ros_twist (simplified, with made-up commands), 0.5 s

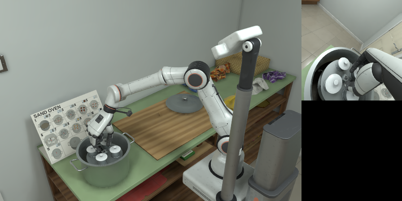R 525 418 174, 7 -7 -100, -3 100 -7, 18, tips 22 39 176, 22 95 178, 9 61 105, -14 57 94, -31 56 83. Base. Camera -504 925 1110, 67 -54 -51, -64 -77 -2

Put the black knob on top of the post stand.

twist: {linear: {x: 0.005, y: -0.051, z: 0.019}, angular: {x: 0.00, y: 0.00, z: 0.00}}
gripper: {position: 0.018}
thumb: {thumb_x: 0.000, thumb_y: 0.000, thumb_z: 0.000}
index: {index_x: 0.000, index_y: 0.000, index_z: 0.000}
middle: {middle_x: 0.000, middle_y: 0.000, middle_z: 0.000}
ring: {ring_x: 0.000, ring_y: 0.000, ring_z: 0.000}
little: {little_x: 0.002, little_y: -0.002, little_z: 0.002}
cmd_vel: {linear: {x: 0.000, y: 0.000}, angular: {z: 0.000}}
